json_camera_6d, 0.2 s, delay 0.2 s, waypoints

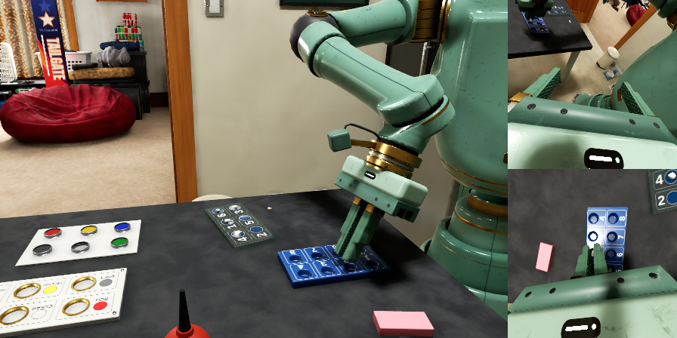R 130 112 514, -39 91 13, -44 -31 84, 7. L 537 -88 512, -71 27 66, 45 -55 71, 110. Camera 319, 0 -94 -34
{"right": {"position": [0.130, 0.112, 0.514], "rotation": [-0.810, -0.271, -0.520, -0.439, -0.308, 0.844], "gripper": 0.007}, "left": {"position": [0.537, -0.088, 0.512], "rotation": [-0.549, -0.792, -0.267, 0.447, -0.549, 0.707], "gripper": 0.110}}

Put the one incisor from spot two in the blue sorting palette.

{"right": {"position": [0.133, 0.116, 0.514], "rotation": [-0.809, -0.271, -0.521, -0.442, -0.303, 0.844], "gripper": 0.008}, "left": {"position": [0.537, -0.089, 0.513], "rotation": [-0.549, -0.792, -0.267, 0.447, -0.548, 0.707], "gripper": 0.110}}
